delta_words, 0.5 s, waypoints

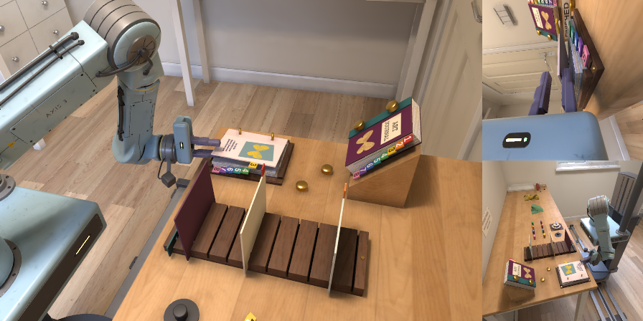R -91 569 676, 99 3 -14, -4 99 -11, 18. Base. Camera 611, -4 66 75, 100 6 0

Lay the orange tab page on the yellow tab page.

R left 33 up 60 away 6 tipnear 8 ccw 7 tipright 4
